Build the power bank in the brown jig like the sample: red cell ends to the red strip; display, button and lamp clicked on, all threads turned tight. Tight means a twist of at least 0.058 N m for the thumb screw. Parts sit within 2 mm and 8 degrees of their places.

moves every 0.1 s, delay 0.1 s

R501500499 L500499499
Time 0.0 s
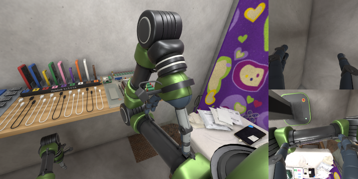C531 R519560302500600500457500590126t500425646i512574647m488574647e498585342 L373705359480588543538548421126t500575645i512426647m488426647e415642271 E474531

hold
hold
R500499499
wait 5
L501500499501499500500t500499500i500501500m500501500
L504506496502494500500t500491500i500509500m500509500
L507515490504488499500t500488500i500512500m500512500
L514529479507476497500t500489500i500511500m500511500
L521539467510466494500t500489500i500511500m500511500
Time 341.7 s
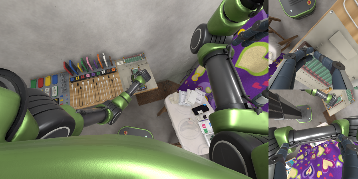C566 R558548283500600500517500599126t500425646i512574647m488574647e564573329 L502724359503600501408502540007t500513646i512489647m488488647e468646286 E510566

L503498498502428496500
L502498497506429491500
L501498496508429487500
L500498495507429485500
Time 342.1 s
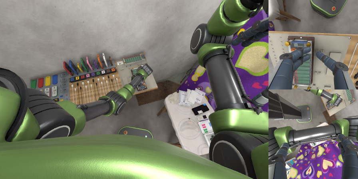C566 R558548283500600500517500599126t500425646i512574647m488574647e564573328 L503724358506599508409509459014t500516645i512485647m488485647e468643291 E510566

L501498497501428487500
L502498497493428491500
L504498500486428496500
L505498500483429500500
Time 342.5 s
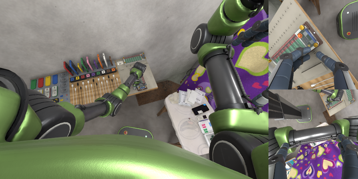C566 R558548283500600500517500599126t500425646i512574647m488574647e564573329 L505723358509598516472517406014t500516645i512485647m488485647e465643293 E510566

L504498499484429501500
L504498498488428501500
L503498496493428500500
L503498495497428499500
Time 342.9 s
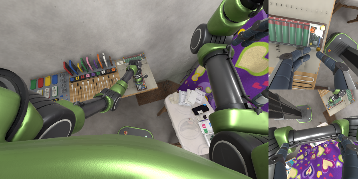C566 R558548283500600500517500599126t500425646i512574647m488574647e564573328 L505723358500600502553502415014t500516645i512485647m488485647e462643293 E510566

L503498495499428499500
L503498496500428499500
L504499497500428499500
L504499497500428499500
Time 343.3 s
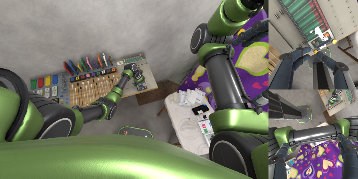C566 R558548283500600500517500599126t500425646i512574647m488574647e564573329 L507723357499600500600501494014t500516645i512485647m488485647e456650281 E510566

L504499497501432500500
L504499497501436500500
L504501498502449499500
L504503498502464499500
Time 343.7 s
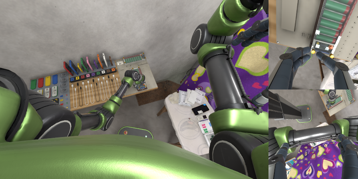C566 R558548283500600500517500599126t500425646i512574647m488574647e564573328 L508723357499600499581502558014t500516645i512485647m488485647e454652271 E510566

L502503498501480499500
hold
L500501499500497500500
hold
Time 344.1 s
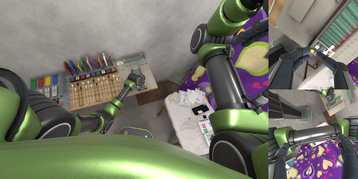C566 R558548284500600500517500599126t500425646i512574647m488574647e564573329 L509724357500600500565500576014t500516645i512485647m488485647e454652270 E510566

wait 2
L499499499
hold
L498499499
hold
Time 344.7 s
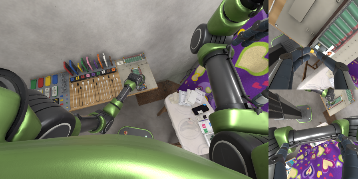C566 R558548283500600500517500599126t500425646i512574647m488574647e564573329 L509724357500600500565500576014t500516645i512485647m488485647e454652270 E510566

hold
hold
L500503498
L500506498
L501509498500499500500
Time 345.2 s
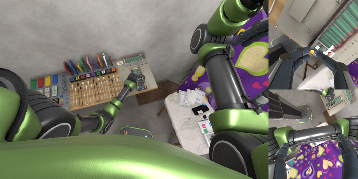C566 R558548283500600500517500599126t500425646i512574647m488574647e564573329 L509725356500600500565500576014t500516645i512485647m488485647e454652270 E510566

L500509498
hold
hold
hold
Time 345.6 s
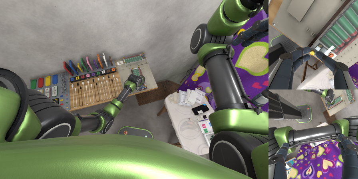C566 R558548283500600500517500599126t500425646i512574647m488574647e564573328 L509727356500600500564500577014t500516645i512485647m488485647e454652270 E510566

hold
L500501499t500495500i500505500m500506500
hold
L500501500t500495500i500505500m500506500
L501500500500501500500t500495500i500506500m500506499
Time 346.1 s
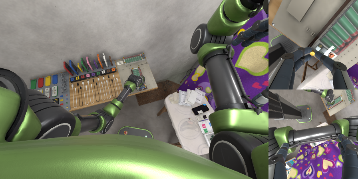C566 R558548283500600500517500599126t500425646i512574647m488574647e564573329 L509728356500600500564500577006t500512646i512489647m488490647e454652270 E510566

L501500500500504500500t500499499i500502499m500502499
L501499500501508500500t500497498i500504498m500503498
L502499500501517499500t500494497i500506497m500505498
L502498500501526499500t500493497i500507497
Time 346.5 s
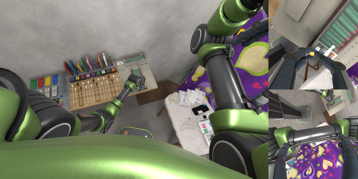C566 R558548284500600500517500599126t500425646i512574647m488574647e564573329 L509728356500600500570500571002t500510645i512490647m488493646e454652271 E510566

L502498499501538499500t500495498i500505498m500503499
L502498498501548499500i500506498
L501498497501556499500i500507497
L501498496500561499500
